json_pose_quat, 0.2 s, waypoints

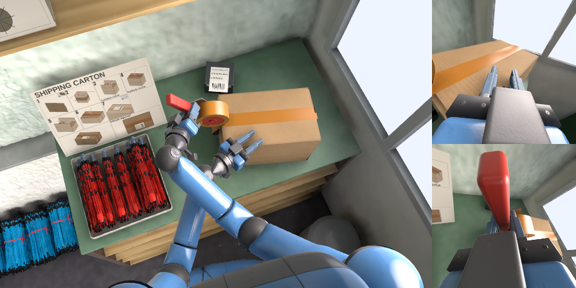R 656 67 337, 84 -36 -40, -3 -78 63, 26. L 567 -131 244, 53 -84 -14, -84 -54 0, 30. Base. Camera 104 64 1416, 37 -5 -93, -14 -99 0
{"right": {"position": [0.656, 0.067, 0.337], "rotation": [0.299, 0.824, 0.150, 0.457], "gripper": 0.026}, "left": {"position": [0.567, -0.131, 0.244], "rotation": [0.315, 0.663, -0.363, 0.574], "gripper": 0.030}, "base": [0.000, 0.000, 0.000]}

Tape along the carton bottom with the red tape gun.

{"right": {"position": [0.657, 0.027, 0.352], "rotation": [0.215, 0.851, 0.094, 0.470], "gripper": 0.000}, "left": {"position": [0.566, -0.131, 0.232], "rotation": [0.314, 0.670, -0.371, 0.561]}, "base": [0.000, 0.000, 0.001]}
